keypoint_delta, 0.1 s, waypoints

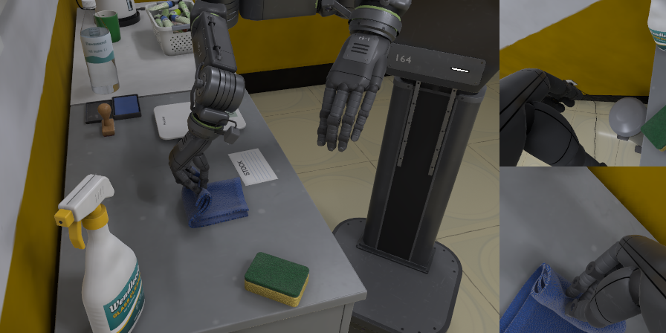R -101 555 692, 22 97 6, -94 23 -24, 1, tips 12 29 105, 19 41 105, 2 43 106, -11 38 102, -24 40 92. L 121 319 537, 0 100 0, 49 0 87, 81, tips 13 10 103, 18 -89 104, 3 -90 105, -11 -90 102, -24 -88 86. Camera 622, 0 59 81, 100 0 0

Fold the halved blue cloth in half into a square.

R521497506466508491474502493t502515495i498491496m501495497r500500500l500500500 L500500500500499500500499500
